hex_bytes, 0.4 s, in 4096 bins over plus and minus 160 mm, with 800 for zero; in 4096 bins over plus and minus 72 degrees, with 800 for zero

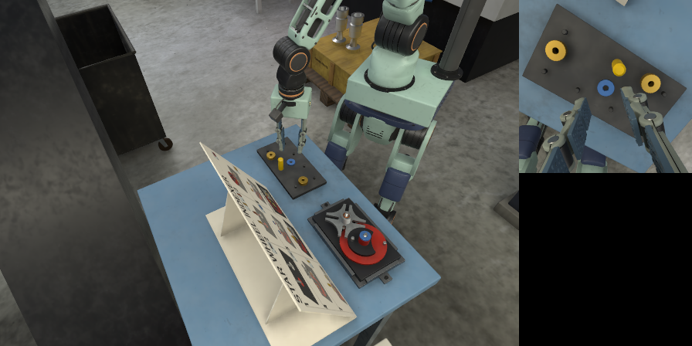R 43 683 694, 0 100 0, -96 0 26, 40. Base. Camera 1655, -5 76 65, 100 7 0

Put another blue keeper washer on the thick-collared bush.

802800989800800800B5B800800800
